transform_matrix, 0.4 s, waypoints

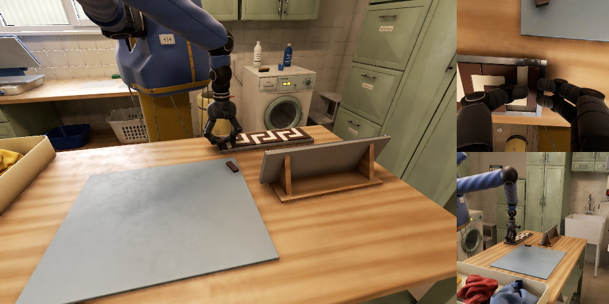R 586 -57 28, 0 0 -100, -42 -91 0, 12, tips 0 -18 159, 15 16 160, -15 16 160. Camera 1202 -486 430, -69 51 -52, 60 80 -1
matrix: 0.909 -0.416 -0.002 0.586 -0.416 -0.909 0.002 -0.057 -0.003 -0.001 -1.000 0.028; gripper: 0.012; thumb: 0.000 -0.018 0.159; index: 0.015 0.016 0.160; middle: -0.015 0.016 0.160

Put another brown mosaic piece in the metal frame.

matrix: 0.909 -0.416 -0.002 0.585 -0.416 -0.909 0.002 -0.057 -0.003 -0.001 -1.000 0.028; thumb: 0.000 -0.019 0.159; index: 0.015 0.017 0.160; middle: -0.015 0.017 0.160
